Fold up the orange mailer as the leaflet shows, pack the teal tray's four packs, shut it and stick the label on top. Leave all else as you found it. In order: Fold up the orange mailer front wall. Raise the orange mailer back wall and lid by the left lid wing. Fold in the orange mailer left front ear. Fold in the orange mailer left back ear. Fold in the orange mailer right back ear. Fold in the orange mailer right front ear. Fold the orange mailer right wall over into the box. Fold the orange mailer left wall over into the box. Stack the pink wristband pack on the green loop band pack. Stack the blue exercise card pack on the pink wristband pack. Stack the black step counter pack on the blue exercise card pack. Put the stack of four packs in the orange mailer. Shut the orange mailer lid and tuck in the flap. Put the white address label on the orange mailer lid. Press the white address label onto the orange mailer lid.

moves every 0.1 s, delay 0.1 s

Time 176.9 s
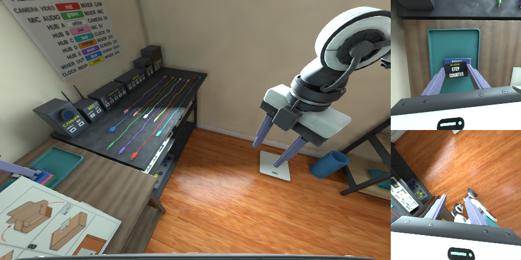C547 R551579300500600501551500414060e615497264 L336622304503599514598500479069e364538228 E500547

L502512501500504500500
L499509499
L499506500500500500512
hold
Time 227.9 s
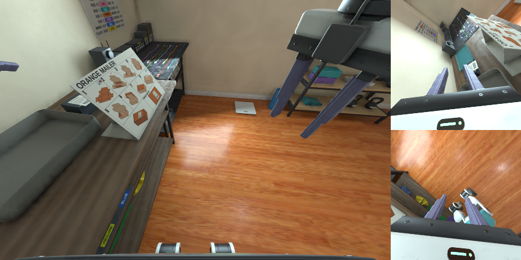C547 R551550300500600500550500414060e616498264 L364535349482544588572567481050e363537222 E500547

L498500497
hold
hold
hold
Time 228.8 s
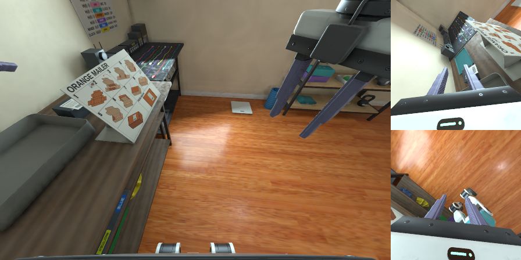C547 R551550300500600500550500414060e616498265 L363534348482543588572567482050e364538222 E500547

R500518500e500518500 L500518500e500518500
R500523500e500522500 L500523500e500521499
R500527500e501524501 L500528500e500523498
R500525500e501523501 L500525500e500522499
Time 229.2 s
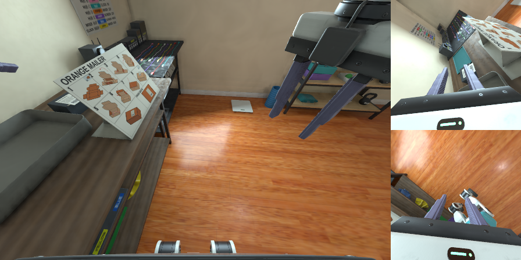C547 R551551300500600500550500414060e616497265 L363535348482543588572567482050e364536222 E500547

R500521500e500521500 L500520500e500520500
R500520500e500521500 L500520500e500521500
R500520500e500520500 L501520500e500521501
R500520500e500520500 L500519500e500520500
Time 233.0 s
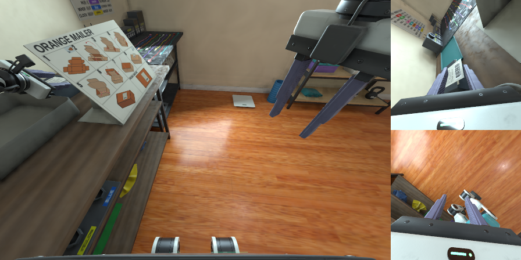C547 R551550300500600500550500414060e616498265 L354568386481543588573567484050e368535251 E500547

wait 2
L500500500
hold
L500500501
L499500502
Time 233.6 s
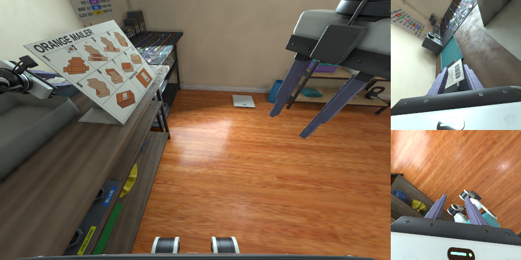C547 R551550300500600500550500414060e616498265 L353569387480543588573567484050e369536253 E500547

L498499502
L497496501
L497492500
L498490500
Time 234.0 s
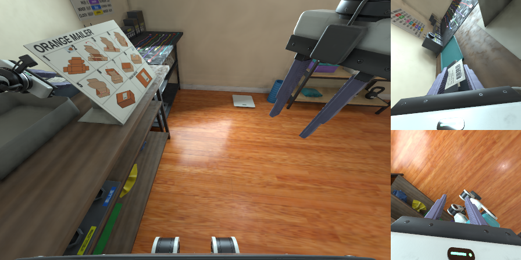C547 R551550300500600500550500414060e616498265 L352569388480543588573567484050e369535253 E500547

L498492500500500500460
L499494500500500500460
L501495500500500500460
L501496500500500500464
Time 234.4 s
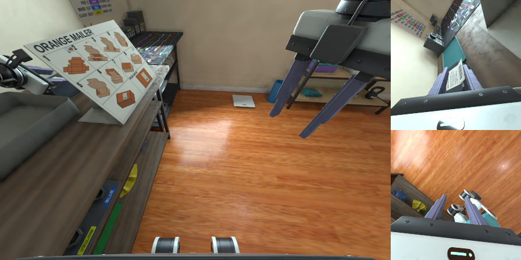C547 R551550300500600500550500414060e616498265 L352565388480543588573567484036e369535253 E500547

L501498500
hold
hold
L495499501500499501500
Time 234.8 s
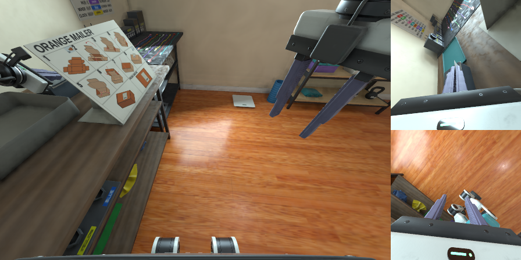C547 R551550300500600500550500414060e616498265 L353564388481543588573566483000e369534253 E500547

hold
hold
hold
hold
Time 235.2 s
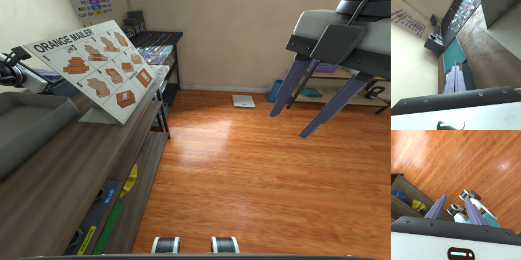C547 R551550300500600500550500414060e616498265 L352564388480543588573567484000e369534254 E500547

hold
L500496500
L500492499
L500487499
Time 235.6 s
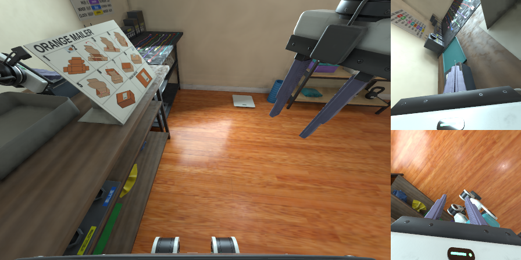C547 R551550300500600500550500414060e616498265 L352564388480543588572567484000e369534253 E500547

L500484498
L499480497
L498476494
L497467488
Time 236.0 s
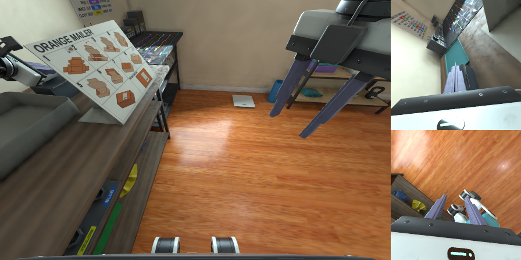C547 R551550300500600500550500414060e616498265 L352557387480543588572567484000e369533253 E500547

L497460482
L502462471
L506468461
L510476452
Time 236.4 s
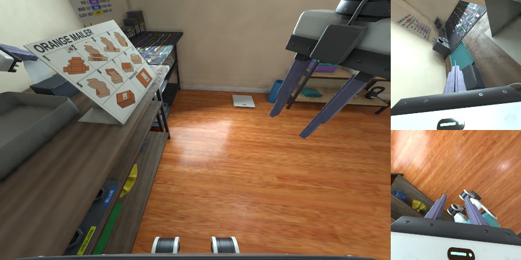C547 R551550300500600500550500414060e616498265 L352541379480543588572567484000e367531247 E500547

L514483446
L516487445
L515488448
L512491461
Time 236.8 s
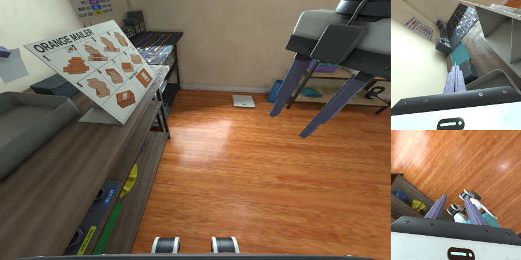C547 R551550300500600500550500414060e616498265 L357532356480543588572567484000e364535229 E500547

L508495475e500509484
L504498489e500506493
L501500497e500502498
Le500500500
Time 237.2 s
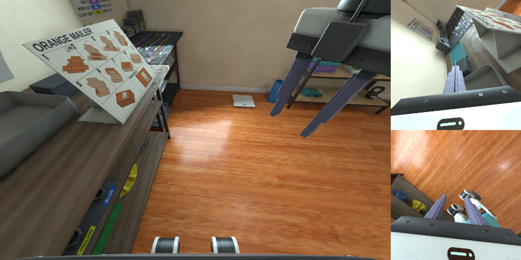C547 R551549300500600500550500414060e615498265 L361529344480543588572567484000e364538221 E500547

hold
L500500500500501500500 B499500501
B492500509
B480500524
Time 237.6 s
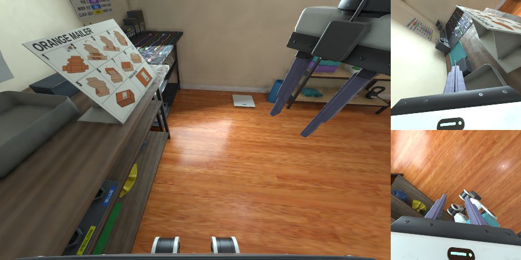C547 R551549300500600500550500414060e615498264 L361529344481543588572567483000e364538221 E500547

L498499497 B467499541
R499499498 B456498554
R499500499 B448497563
R499500500 L500499499 B444496567
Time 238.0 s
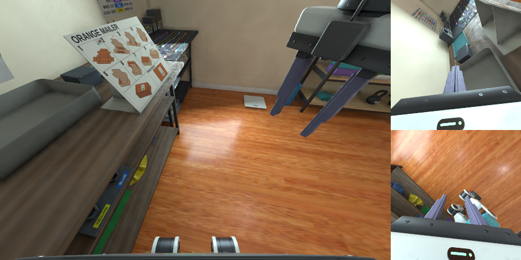C547 R551549300500600500550500414060e615498264 L361529344481543588572567483000e364538220 E500547

B445496567
L500500500 B451497561
B459498550
B471499536
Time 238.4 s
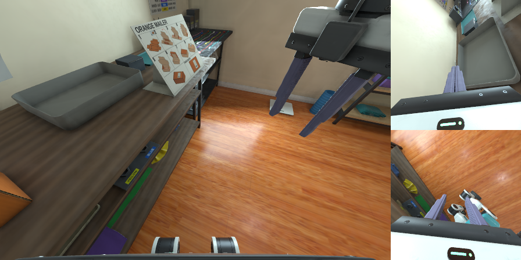C547 R551549300500600500550500414060e615498265 L361529344481543588572567483000e364538221 E500547

R501500500 B485500520
R501501501 L502501503 B496500508
R501501501 B501500508
B501500517
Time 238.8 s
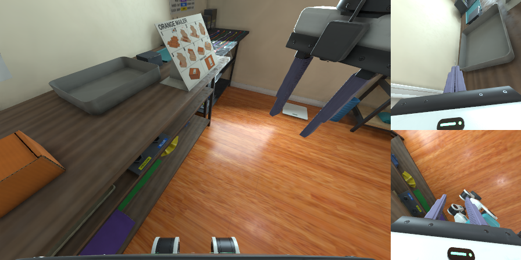C547 R551549300500600500550500414060e615497265 L361529344481543588572567483000e364538220 E500547

B500500528
L499500499 B499500537
R500500501 B499500546
L499500499 B499500554
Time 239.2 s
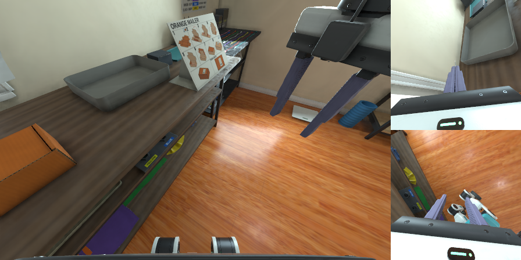C547 R551549300500600500550500414060e615498265 L361529344481543588572567483000e364538220 E500547

R499500500 B499500561
B499500566
B500500571
B500500576
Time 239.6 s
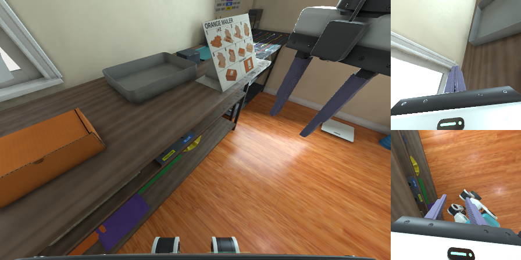C547 R551549300500600500550500414060e615498265 L361529344481543588572567483000e364538220 E500547

L499500500500499500500 B500500579
B499500580
B499500580
B499500580
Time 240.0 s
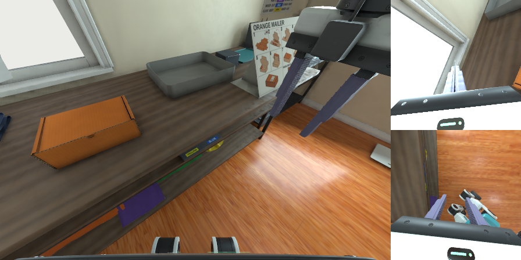C547 R551549300500600500550500414060e615497265 L360529344480543588572567484000e364538220 E500547

B500500579
B500500575
B500500571
B499500566
